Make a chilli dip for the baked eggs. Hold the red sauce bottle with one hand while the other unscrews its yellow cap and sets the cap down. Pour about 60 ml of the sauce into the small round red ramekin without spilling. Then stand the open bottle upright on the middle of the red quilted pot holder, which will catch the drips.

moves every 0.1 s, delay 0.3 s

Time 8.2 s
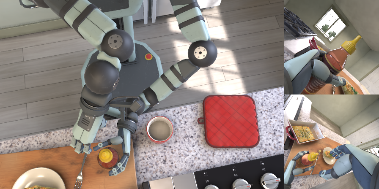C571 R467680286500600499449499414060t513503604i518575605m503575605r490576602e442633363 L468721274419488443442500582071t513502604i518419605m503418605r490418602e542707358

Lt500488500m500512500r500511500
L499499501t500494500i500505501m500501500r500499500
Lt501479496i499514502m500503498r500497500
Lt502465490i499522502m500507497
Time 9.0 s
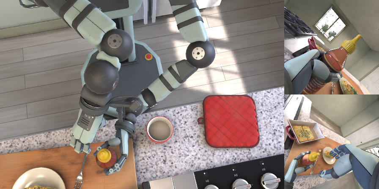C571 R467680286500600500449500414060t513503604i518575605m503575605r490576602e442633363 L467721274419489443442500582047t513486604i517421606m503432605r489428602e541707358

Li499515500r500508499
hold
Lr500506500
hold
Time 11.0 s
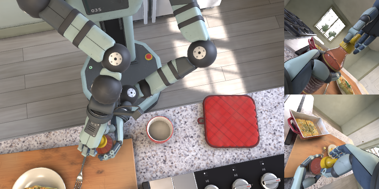C571 R467699286500600500449500414049t513511604i518571605m503573605r490573602e437635357 L463717283419488443442500582041t512483603i518424606m503435605r489431602e542705358

Rt500502500i500498500m500498500r500498500
R498500501t500506500i500494500m500495500r500495500
R497501501m500495500
Rt500505500i500494500m500495500r500495500
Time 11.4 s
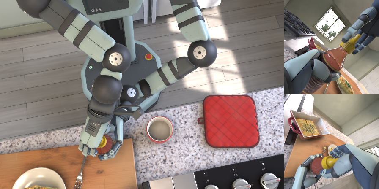C571 R467699286500600499449500414053t513507604i518572605m503572605r490573602e437635357 L463717283419489443442500582041t512483603i518424606m503435605r490432602e542705358

R498500502t500504500i500495500m500495500r500495500
Rt500504500i500495500m500495500r500495500
Rt500504500i500496500m500495500r500495500
Rt500504500i500495500m500495500r500495500
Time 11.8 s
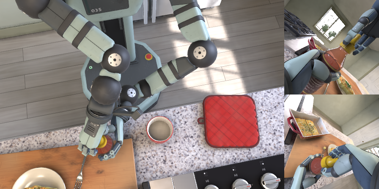C571 R466699286500600500449500414042t513512604i518566605m503567605r490567602e437635357 L463717283419489443442500582041t512483603i518424606m503435605r490432602e542705358

Rt500499500i500496500m500495500r500495500
Ri500498500m500495500r500495500
Ri500501500m500495500r500495500
Rt500508499i500497499m500499499r500495500
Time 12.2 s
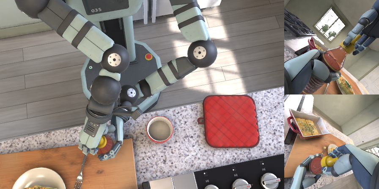C571 R466699286500600500449500414034t513515604i518561605m504561605r490562602e437635357 L463717283419489443442500582041t512483603i518424606m503435605r490432602e542705358

Rt502523495i500489497m500496498
Rt503530492i499484496m500493497
Rt502527492
Rt502526492i499483496m500490497r500498500
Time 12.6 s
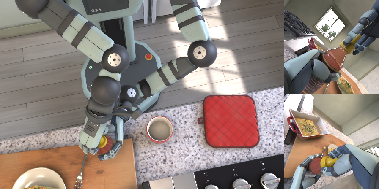C571 R466699286500600499449499414033t513514604i518560605m503558606r490556602e437635357 L463717283419489443442500582041t512483603i518424606m503435605r490432602e542705358

Lt505467489r500504500
Ri500483495r500499500
hold
R499500502501499500500
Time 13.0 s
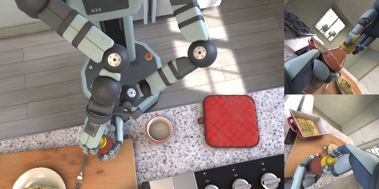C571 R466699286500600500449500414029t512518604i517559605m503559605r490554602e437635357 L463717283419489443442500582041t512483603i518424606m503435605r490432602e542705358

R500500502501494500500
R500499502500489500500
R499499502499483499500
R499499502500478499500t501530489i498481494m501489496
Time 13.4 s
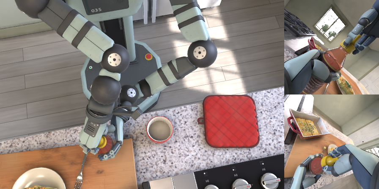C571 R466699286500600500450500414029t512518604i519559605m503558605r490553602e437635357 L463717283419489443442500582041t512483603i518424606m503435605r490432602e542705358

R499499503500472499500t500533487i499479493
R500499503500466500500t498536484i499477491m502489495
R500499503500457500500t495536485
R501499503500449499500t491534485i500475491m502490496
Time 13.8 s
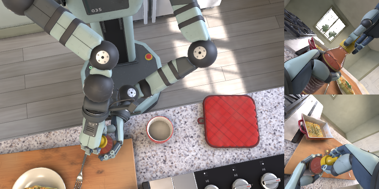C571 R466699286500600500470500405028t517518604i518559605m502557605r490553602e428631357 L463717283419489442442500581041t513483603i518424606m503435605r489432602e542705358

R500499504500445499500t487533485
R500499504500444499500
R499499504500444499500
R499499503500444499500t503533486i495478491m500484494
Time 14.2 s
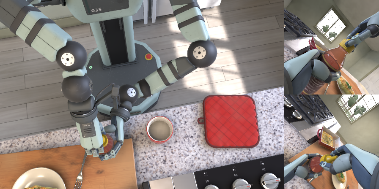C571 R466699286499600500526500403025t525521604i516560605m503556605r490553602e410629356 L463717283420489441441500581041t513483603i518424606m503435605r490432602e542705358

R498499502500445500500 Lr500502500
R498499502500445500500t511533487i495480492m500482494
R498499502500445501500t512534487
R498499502500446501500
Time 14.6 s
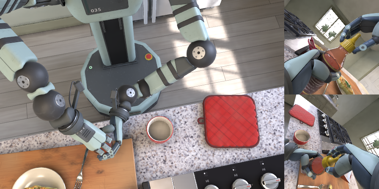C571 R466699287501600500587499451026t504520603i522556605m505561606r490553602e398635351 L462717283419489442442500581041t513483603i518424606m503435605r490432602e542705358

R498500502499451501500 Lt505467489i499515500r500504500
R498500502500458500500t509532488i498480493m500486495r500496498
R498499503500468500500t509536485i498478491m500485494r500495498
R498499503500478501500t506528491i499483494m500489496r500497499
